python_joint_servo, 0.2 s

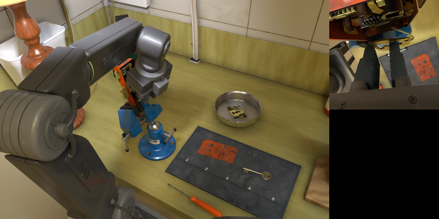R joints -16 -18 123 18 63 -69, 266 84 219, 12 33 -94, 98 -21 5, 17. Camera -176 -293 700, 59 43 -68, 53 -84 -7
arm.servo_j([-0.287, -0.307, 2.148, 0.317, 1.107, -1.196])
arm.gripper.move(0.017)

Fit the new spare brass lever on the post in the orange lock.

arm.servo_j([-0.301, -0.302, 2.142, 0.327, 1.103, -1.185])
arm.gripper.move(0.000)
